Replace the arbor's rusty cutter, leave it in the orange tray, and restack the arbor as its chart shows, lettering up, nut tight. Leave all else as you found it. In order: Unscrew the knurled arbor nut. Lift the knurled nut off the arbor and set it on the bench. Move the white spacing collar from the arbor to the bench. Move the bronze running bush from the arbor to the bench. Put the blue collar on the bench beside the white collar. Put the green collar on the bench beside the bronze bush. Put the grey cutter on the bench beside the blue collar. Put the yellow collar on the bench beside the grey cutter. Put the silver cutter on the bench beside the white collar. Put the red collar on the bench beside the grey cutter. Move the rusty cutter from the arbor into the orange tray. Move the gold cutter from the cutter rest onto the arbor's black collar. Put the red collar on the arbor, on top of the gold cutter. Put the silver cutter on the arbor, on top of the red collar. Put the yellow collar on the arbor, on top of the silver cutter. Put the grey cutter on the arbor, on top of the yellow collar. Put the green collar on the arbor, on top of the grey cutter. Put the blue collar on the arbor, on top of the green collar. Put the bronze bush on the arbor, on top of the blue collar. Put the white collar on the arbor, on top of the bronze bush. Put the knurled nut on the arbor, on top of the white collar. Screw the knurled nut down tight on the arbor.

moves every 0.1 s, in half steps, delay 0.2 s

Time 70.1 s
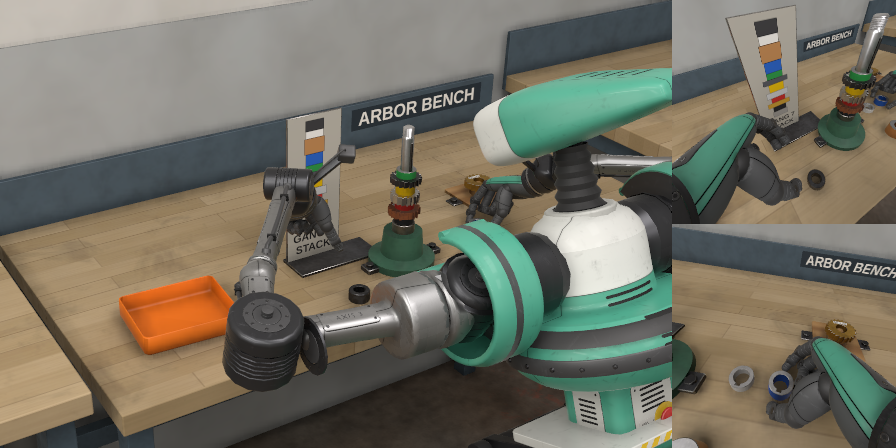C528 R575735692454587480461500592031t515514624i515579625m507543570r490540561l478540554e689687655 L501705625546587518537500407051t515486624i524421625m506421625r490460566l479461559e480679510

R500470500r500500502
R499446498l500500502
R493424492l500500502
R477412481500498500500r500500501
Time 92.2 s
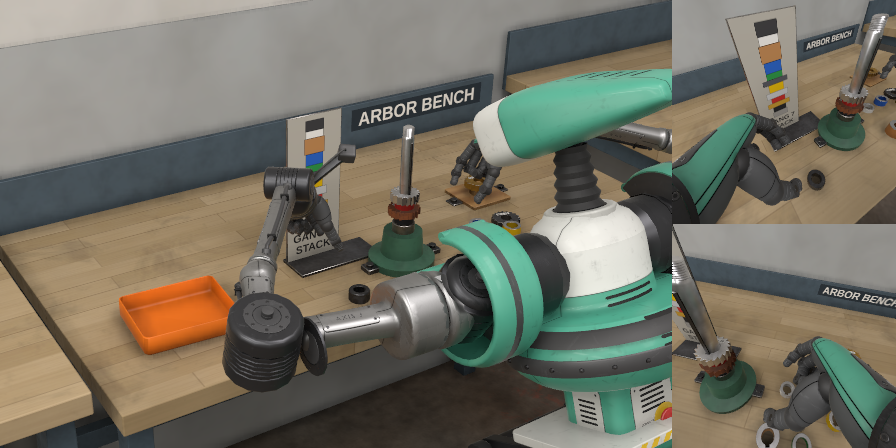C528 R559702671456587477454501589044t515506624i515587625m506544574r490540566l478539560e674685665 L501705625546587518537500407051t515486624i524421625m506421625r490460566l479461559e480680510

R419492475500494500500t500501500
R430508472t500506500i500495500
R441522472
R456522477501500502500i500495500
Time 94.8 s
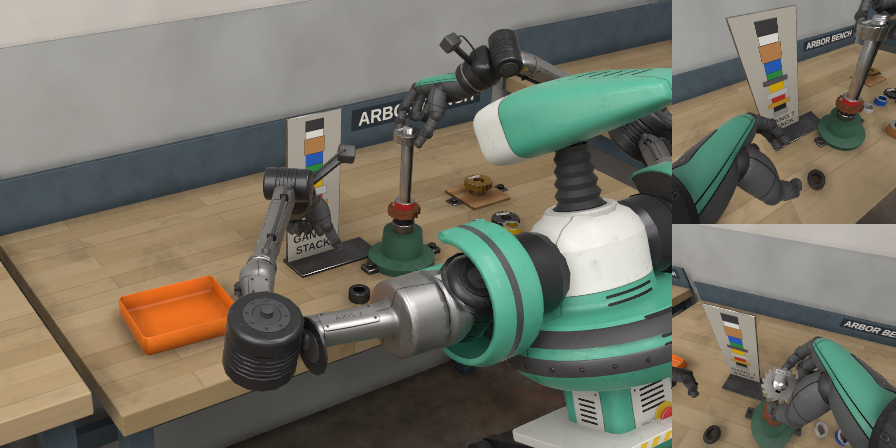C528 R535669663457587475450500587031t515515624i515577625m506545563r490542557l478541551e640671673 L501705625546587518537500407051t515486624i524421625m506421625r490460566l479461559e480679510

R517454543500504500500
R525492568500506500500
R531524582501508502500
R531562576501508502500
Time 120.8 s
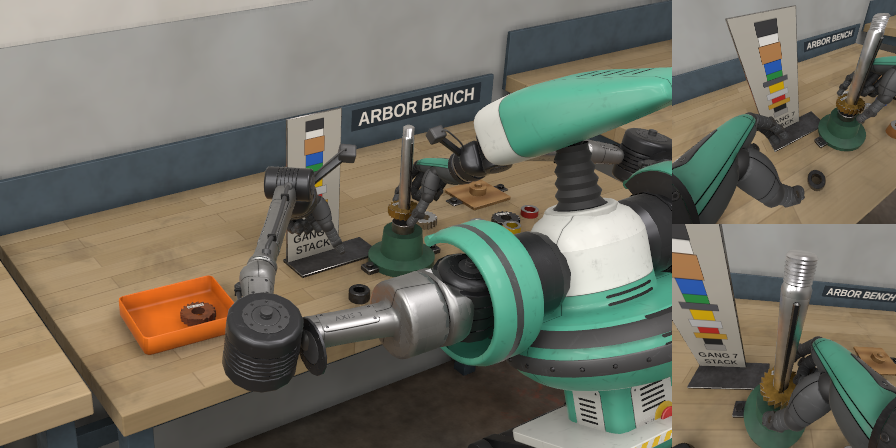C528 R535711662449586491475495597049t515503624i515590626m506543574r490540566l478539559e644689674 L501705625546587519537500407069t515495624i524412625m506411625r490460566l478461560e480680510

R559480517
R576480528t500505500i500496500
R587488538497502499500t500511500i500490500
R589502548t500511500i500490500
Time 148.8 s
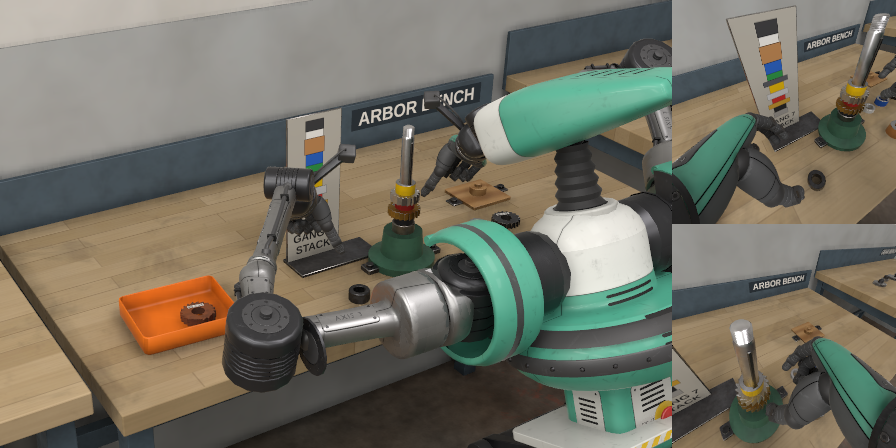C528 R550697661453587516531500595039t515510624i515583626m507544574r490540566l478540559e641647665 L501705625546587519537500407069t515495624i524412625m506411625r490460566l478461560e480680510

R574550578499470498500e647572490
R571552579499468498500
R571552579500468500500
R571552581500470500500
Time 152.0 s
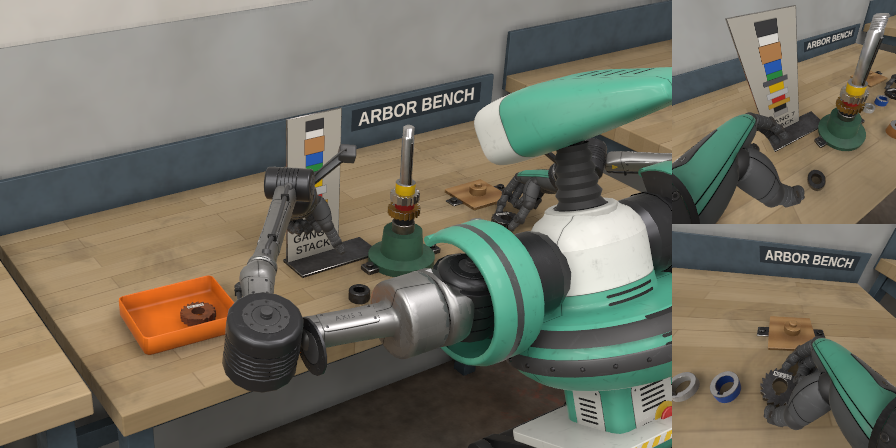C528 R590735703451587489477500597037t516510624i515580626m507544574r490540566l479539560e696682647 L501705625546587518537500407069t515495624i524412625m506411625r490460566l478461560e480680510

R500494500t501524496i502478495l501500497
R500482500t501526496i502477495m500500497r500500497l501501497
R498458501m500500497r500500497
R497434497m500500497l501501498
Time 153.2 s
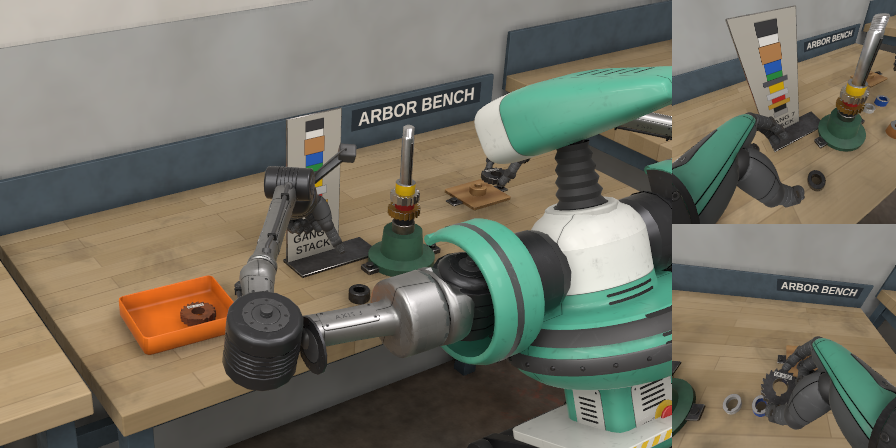C528 R579703694453587485470500595034t515512624i515578625m507544565r490541557l479540552e690673654 L501705625546587519537500407069t515495624i524412625m506411625r490460566l478461560e480679510

R442412459500490500500e451444524
R442410459500490500500
R440410459500490500500r500502499e446452522
R440410459501490502500
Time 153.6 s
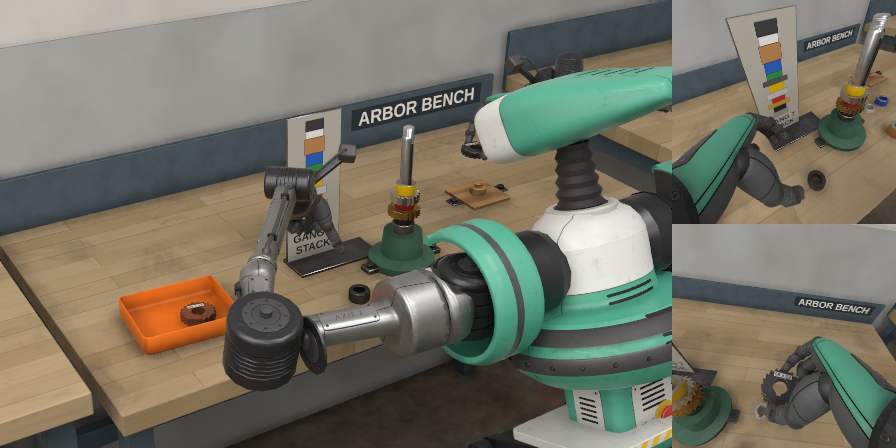C528 R567686686454587482464500593034t515512624i515578625m507545563r490542556l478542551e680662659 L501705625546587518537500407069t515495624i524412625m506411625r490460566l478461560e480680510

R440416457501490502500
R436420454500492500500
R430438450500492500500
R425458448500492500500
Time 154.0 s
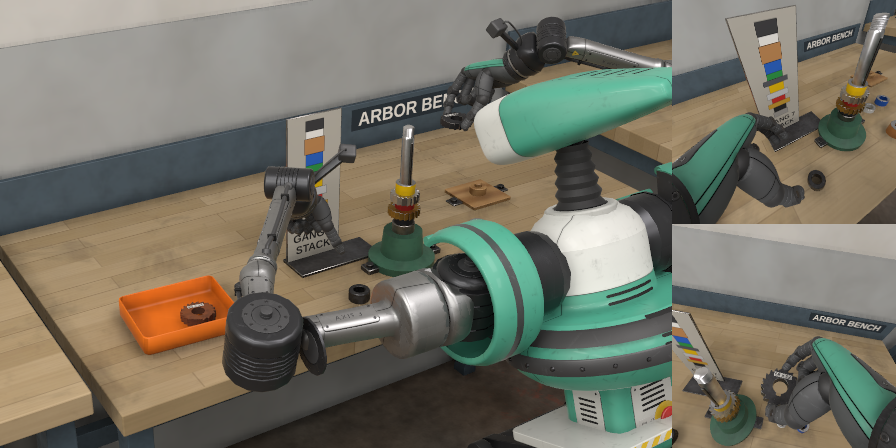C528 R555669677455587479458500591034t515512624i515578625m507545562r490543556l478542551e667653662 L501705625546587518537500407069t515495624i524412625m506411625r490460566l478461560e480680510

R428480449499492503500e437464499
R434494453499494503500
R451508464501496502500
R472516479
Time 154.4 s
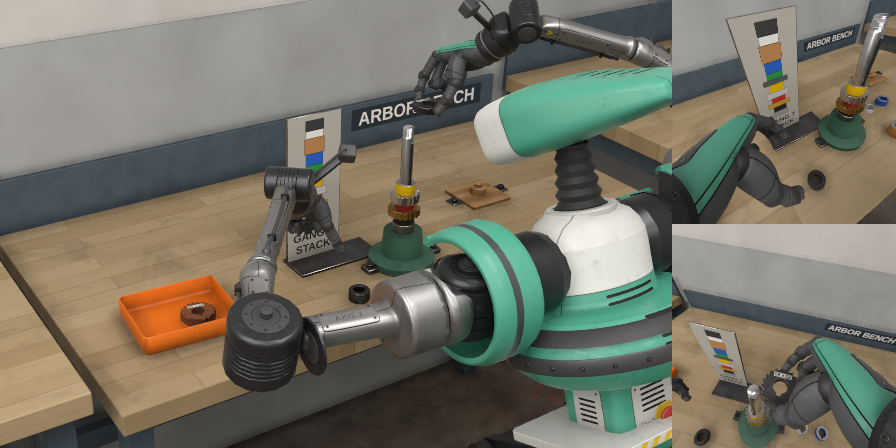C528 R540661667457587476453500588034t515512624i515578625m507545562r490543556l478542551e654645663 L501705625546587518537500407069t515495624i524412625m506411625r490460566l478461560e480680510

R490518491
hold
hold
hold
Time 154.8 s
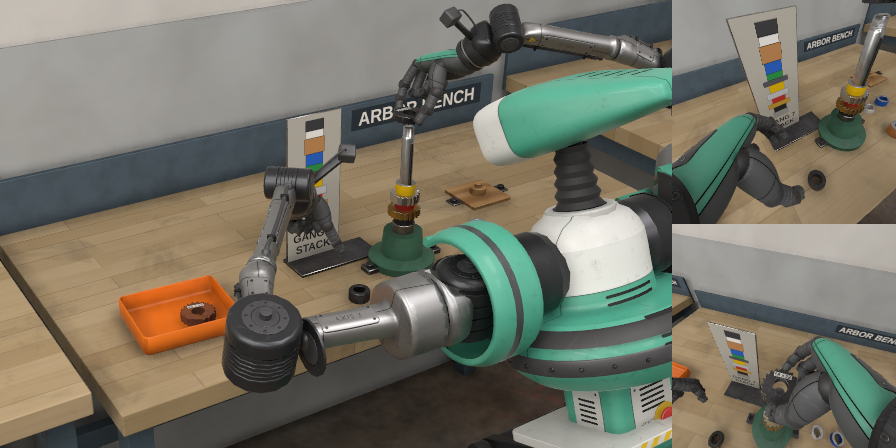C528 R535664663457587476452500587034t515512624i515578625m507545562r490543556l478542551e651645663 L501705625546587519537500407069t515495624i524412625m506411625r490460566l478461560e480680510

hold
R500508500
R500520500500502500500
R500534500
R500540500500502500500
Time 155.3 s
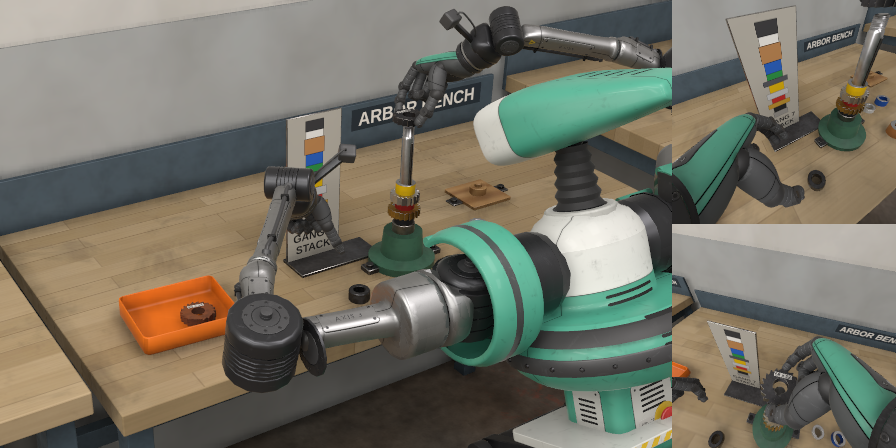C528 R535666663456587476452500588034t515512624i515578625m507545562r490543556l478542551e651645663 L501705625546587519537500407069t515495624i524412625m506411625r490460566l478461560e480680510

R500544500
R502548499
R502560499e507514506
R500570500e505516507
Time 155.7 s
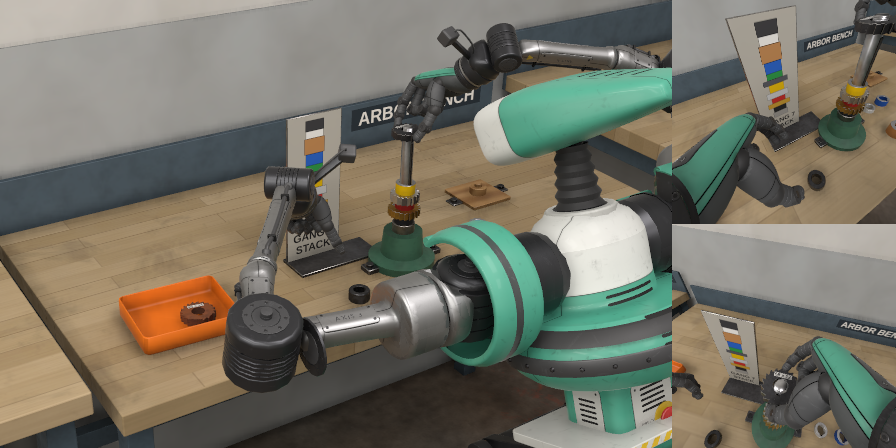C528 R535674663456587477453500588034t515512625i514577625m507545562r490543556l478542551e652648665 L501705625546587519537500407069t515495624i524412625m506411625r490460566l478461560e480680510

R500572500e504520509
R500568500e502522510
R500550500
R499534498t502520497i502483497
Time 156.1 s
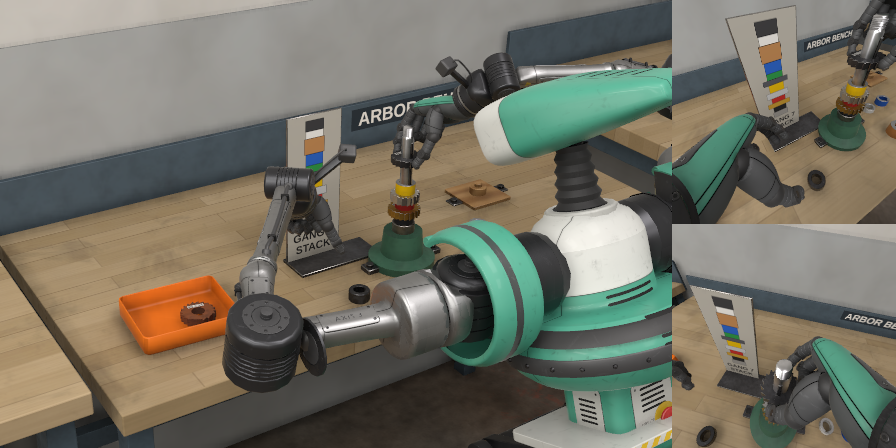C528 R535688663456587477453500588034t515512625i514577625m507545562r490543556l478542551e653652666 L501705625546587519537500407069t515495624i524412625m506411625r490460566l478461560e480680510

R499514498t501507500i501494500
R500508500t500499500i500501500
Ri500501500
Rt500498500i500502500
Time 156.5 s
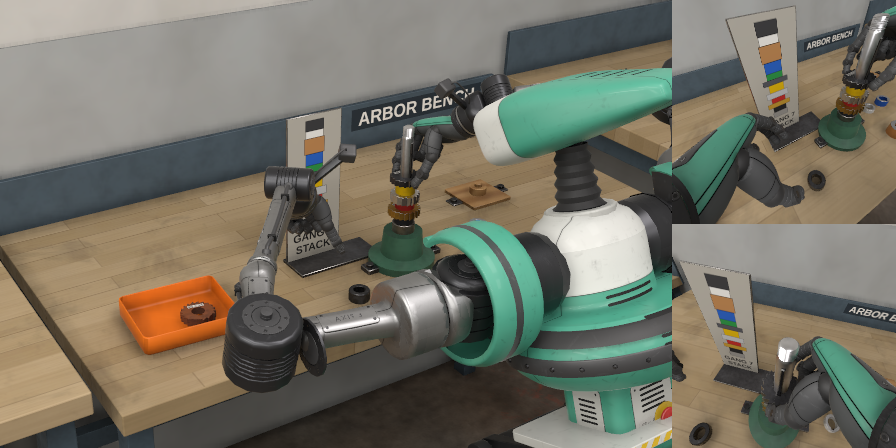C528 R535694663456587477453500588035t515512625i514578625m507545562r490543556l478542551e653653667 L501705625546587519537500407069t515495624i524412625m506411625r490460566l478461560e480680510

Rt500498500i500502500
Rt500495500i500507500m500499502r500499501l500499501
Rt500493500i500509500m500499506r500499502
Rt500495500r500498506l501498505
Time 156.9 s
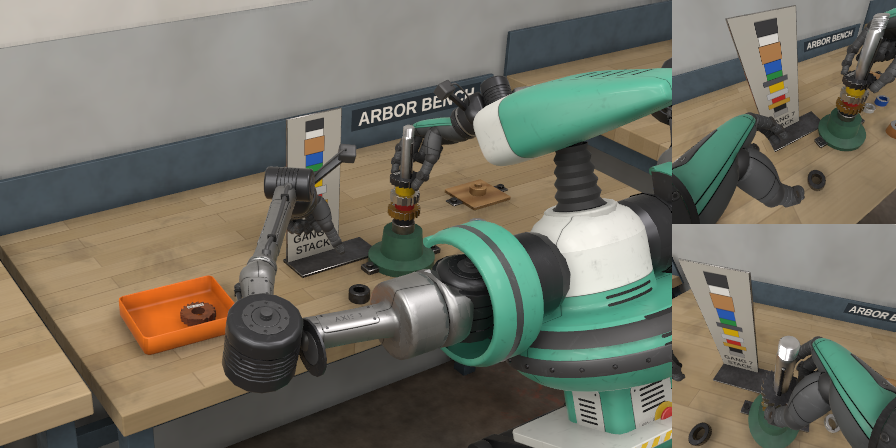C528 R535694663456587477453500588040t515508625i514582625m507545563r490543556l478542551e653654667 L501705625546587519537500407069t515495624i524412625m506411625r490460566l478461560e480680510

R504498500t500498500m500500506r500499504l501499504
R512494504i501501500m500500506r500498507l501498504
R526488511t500501500r500499505l501498503
R548484522m500500504l501499503
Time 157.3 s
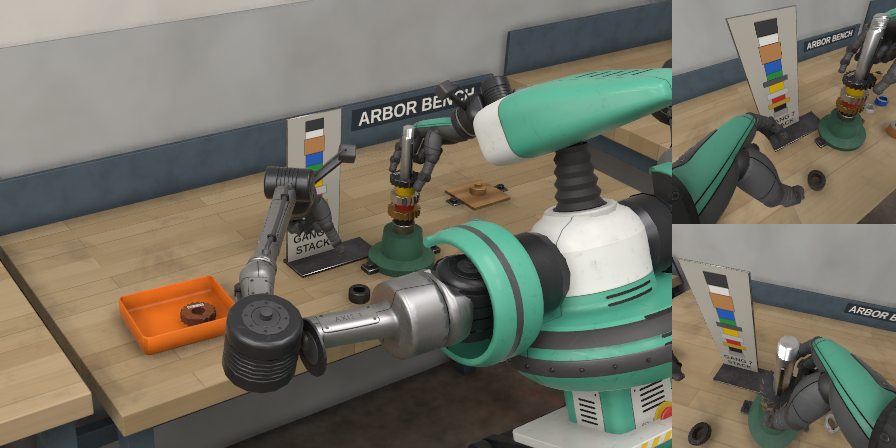C528 R536694663456587477453500588048t515503625i515589625m507544570r490541561l479539555e654654667 L501705625546587519537500407069t515495624i524412625m506411625r490460566l478461560e480680510

R566486530t500503500i500497500r500500502l500501503
R581504530t500508500i500491500l500501502e585530481
R586528521t500501500i500498500
R584554509500498500500t500508500i500492500m500500499r500500499l500500499
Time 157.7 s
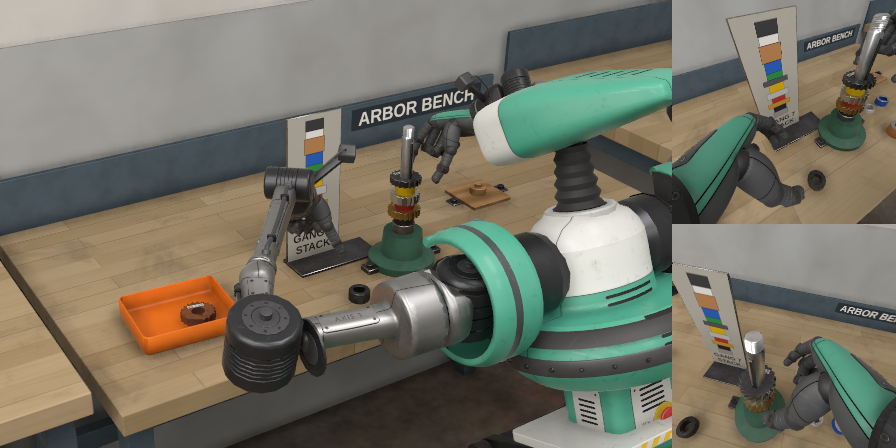C528 R547692668456587477453500588044t515506625i515586625m507544574r490540566l479539559e666658665 L501705625546587519537500407069t515495624i524412625m506411625r490460566l478461560e480680510

R579572503t500501500i500498500m499500500r500500501l500500501
R575578500499498498500t500503500i500496500
R575580500499498498500t500503500r500500501l500500501
R575580500i500499500
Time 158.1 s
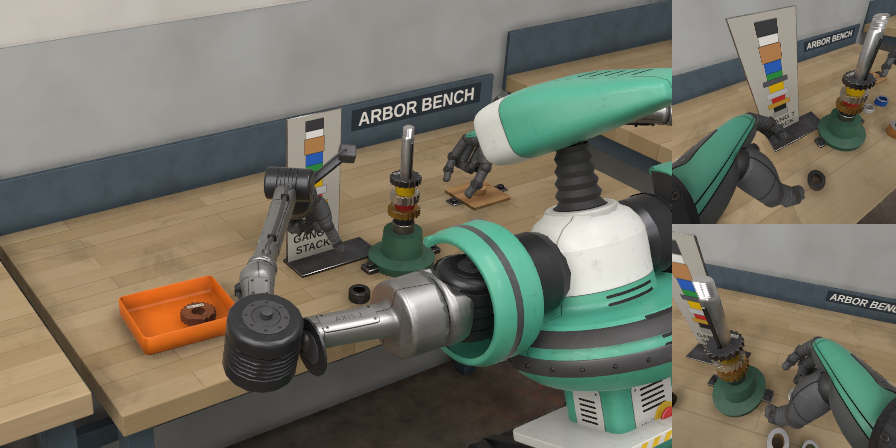C528 R564705670456587476452500588037t515511625i515581626m506544574r490540566l478539560e683670659 L501705625546587518537500407069t515495624i524412625m506411625r490460566l478461560e480680510

R574578501500498500500t500502500i500496500
R567572501t501510499i501487499m501500498r500500498l501500498
R556562501499498498500t500501500i500501500m501500500r500500499l501500500
R539546501i500503500
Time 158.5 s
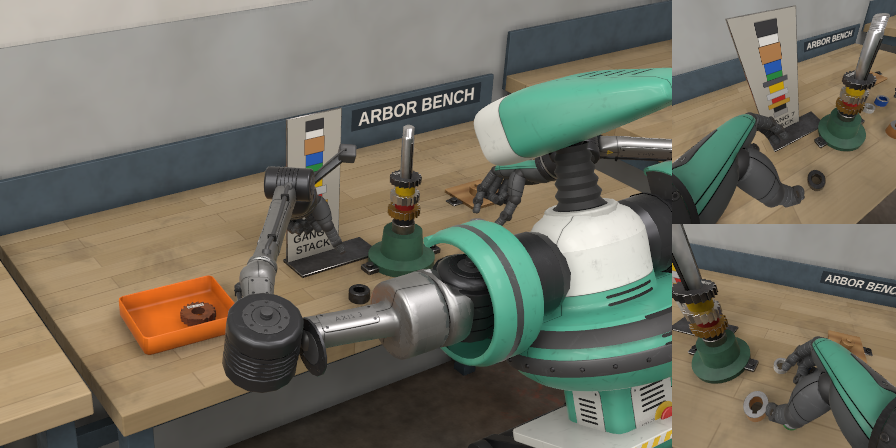C528 R578721670456587476451500587030t515515625i515576626m506544574r490540566l478539560e697681647 L501705625546587519537500407069t515495624i524412625m506411625r490460566l478461560e480680510

R522528502i499507500r500500501l500500501
R509512501
hold
hold
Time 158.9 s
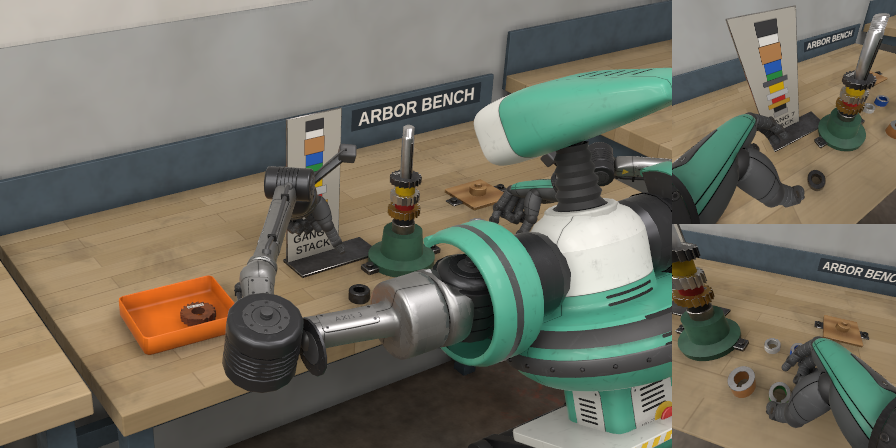C528 R584727670457587475450500587032t515515625i515579625m507544574r490540566l479539560e701685641 L501705625546587519537500407069t515495624i524412625m506411625r490460566l478461560e480680510

R500508500
R501518502t500505500i500497500
R499530503t500507500i500495500
R498534501i500495500
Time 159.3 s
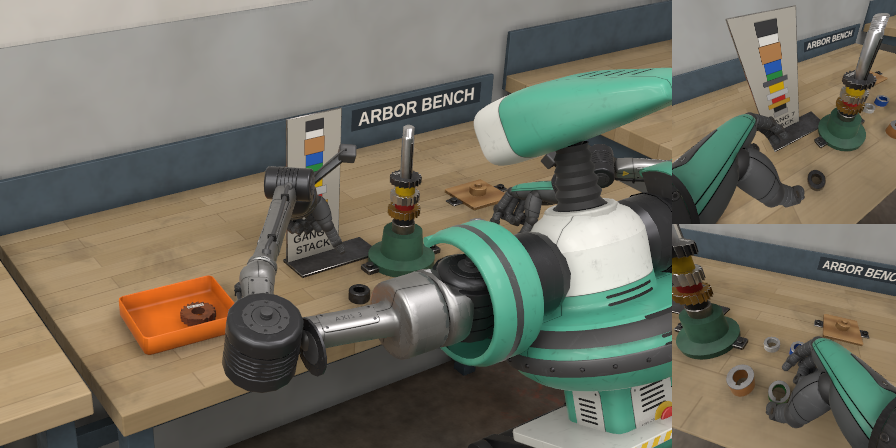C528 R584729670457587475450500587031t515515625i515579625m507544574r490540566l479539560e701685641 L501705625546587519537500407069t515495624i524412625m506411625r490460566l478461560e480680510

R499530498t500505500i500495500
R502520499t500505500i500495500
R500510500i500495500
Rt499505500i500495500
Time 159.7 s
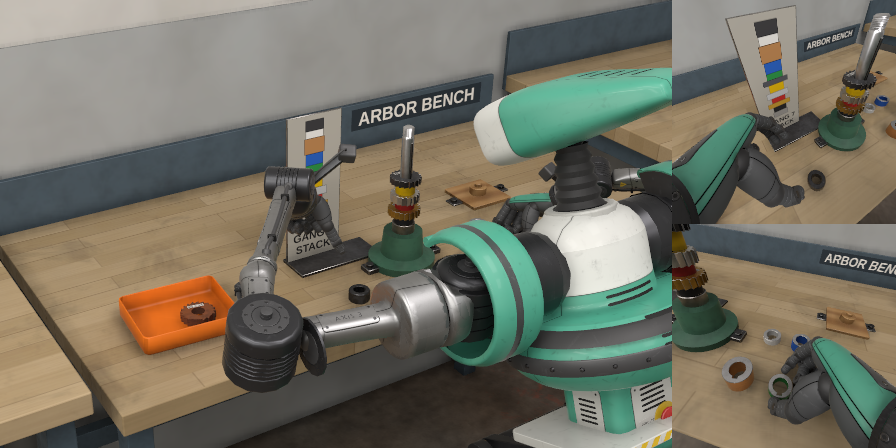C528 R584735670457587475450500587022t516522625i515572625m507544574r490540566l479539560e700685642 L501705625546587519537500407069t515495624i524412625m506411625r490460566l478461560e480680510

Rt499502500i500501500
Rt499509498i501492498m500500499r500500499l500500499
Rt500517495i502484496m500500497r500500497l501500497
R500504500t501524492i503477493
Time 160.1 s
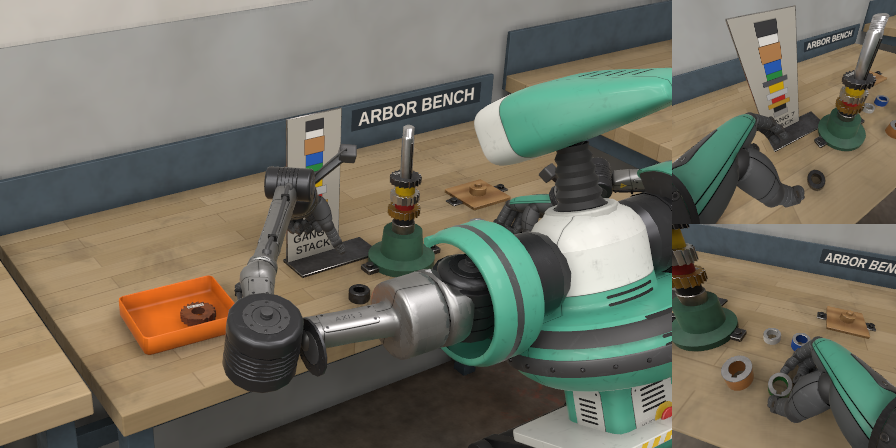C528 R584735670457587475450501587020t516523625i515571625m507544574r490540566l479539560e700685642 L501705625546587519537500407069t515495624i524412625m506411625r490460566l478461560e480680510

R501500502i503479494m500500497r500500497
R500498500t500523493i503479494m500500497r500500497l501500497
Rm500500497
R500492500t500516496i502485496m500500497r500500497
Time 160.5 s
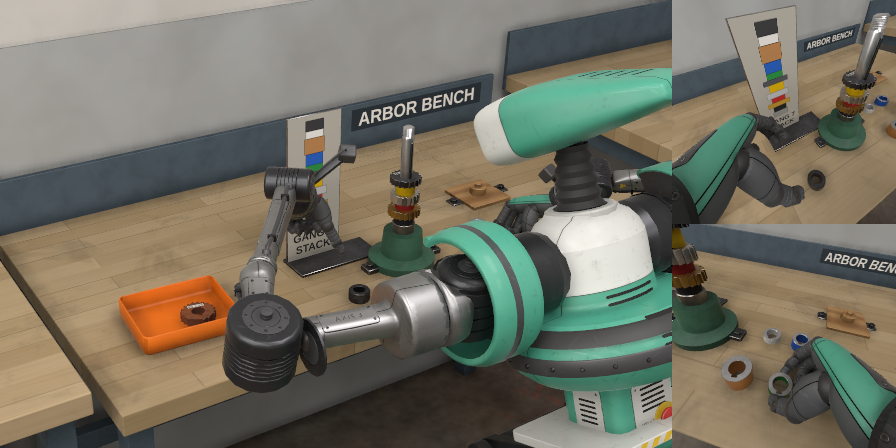C528 R584735670457587475450501587017t516525624i515569625m507544570r490540562l479539557e700685642 L501705625546587519537500407069t515495624i524412625m506411625r490460566l478461560e480680510

R500480500t500510498i501490498m500500497r500500497l500500498
R499458498m500500497l500500498
R497436499m500500497r500501497l500501498
R490416497t501512498i502489498m500500497
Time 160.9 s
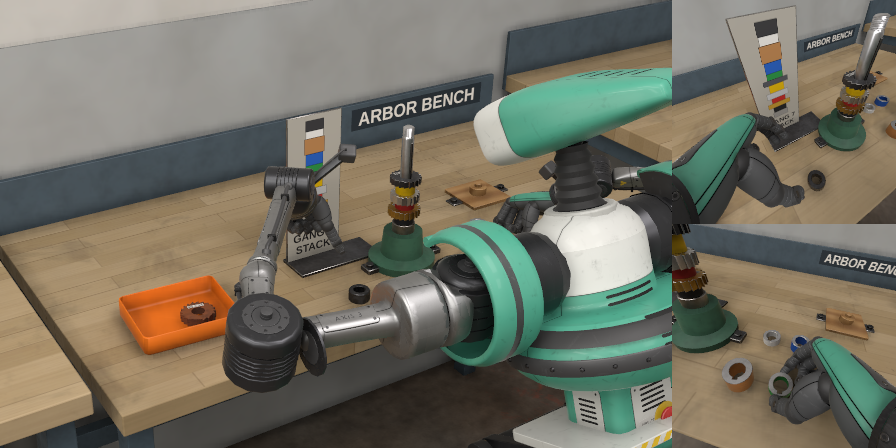C528 R584731670457587475451500587018t515524624i515570625m507544566r491540559l479539554e700684642 L501705625546587519537500407069t515495624i524412625m506411625r490460566l478461560e480680510

R479406496500502500500t501514497i502486497l500501499
R467400494t501516496i502484496m500501498r499501499l500501499
R457400494500504500500t502518495i502481495
R451398492t502521494i503480494r499501499l500501499e453444549 Le499500498
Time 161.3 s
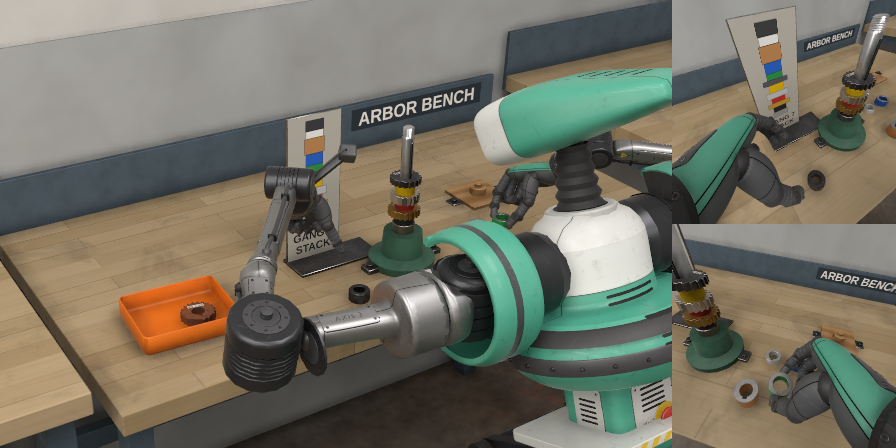C528 R580713670457587476452500587018t515524624i515570625m507544563r490541557l479540552e697681646 L501705625546587519537500407069t515495624i524412625m506411625r490460566l478461560e480680510

R449398490501504502500t502523493i503478493r500501499l500501499e447436545
R449396492501504502500r500502499e446430537
R449398490500506500500
R449396492500506500500i504478493e435440532
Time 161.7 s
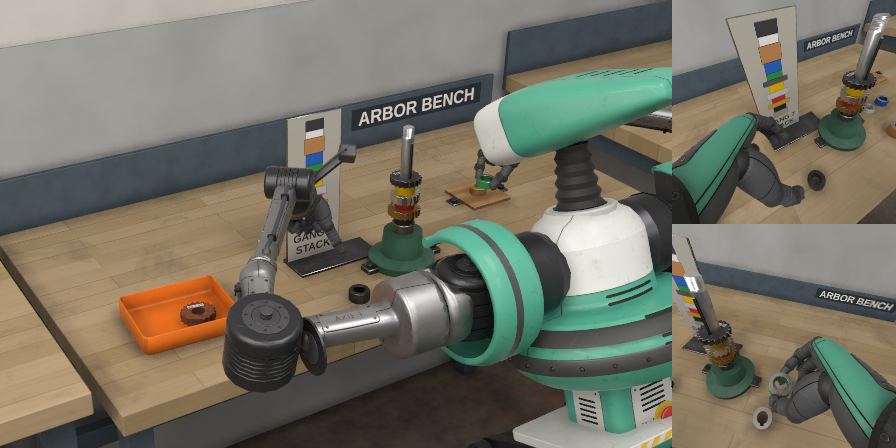C528 R570693668456587477454500589018t516525624i514570625m507545563r490542556l478542551e687669655 L501705625546587518537500407069t515495624i524412625m506411625r490460566l478461560e480680510

R449396490
R446402489498504501500
R440406490500504500500
R430424487501504502500e418456520
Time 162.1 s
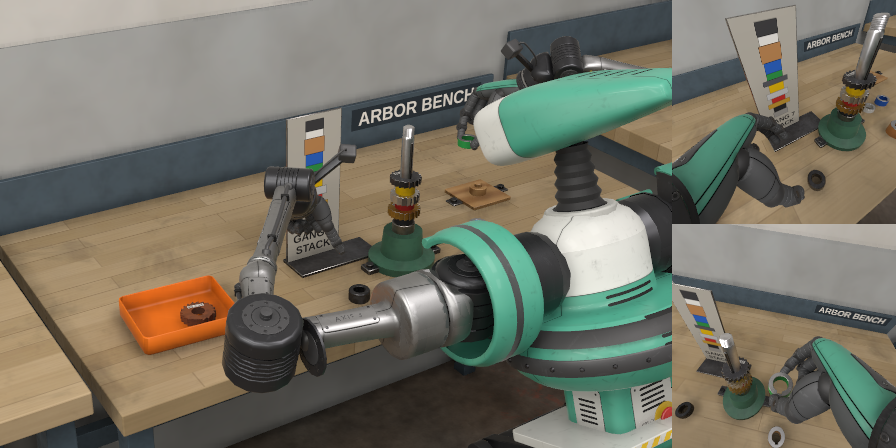C528 R559673667456587478457501590017t516525624i515570625m507545563r490543556l478542551e674657661 L501705625546587518537500407069t515495624i524412625m506411625r490460566l478461560e480680510

R418448488501504502500e410460517
R415476487
R419492487500504500500
R440508490
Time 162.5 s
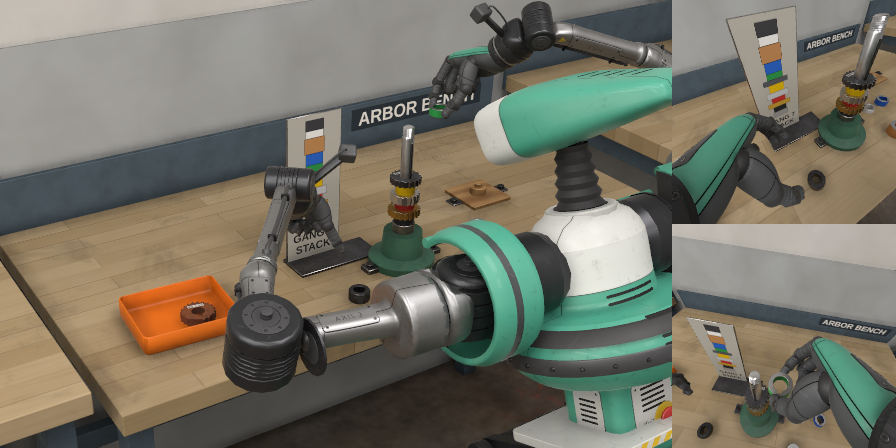C528 R544661664455587479459500591017t516525624i515570625m507545563r490543556l478542551e656648663 L501705625546587519537500407069t515495624i524412625m506411625r490460566l478461560e480680510

R465518495
R487520499501500502500
hold
hold
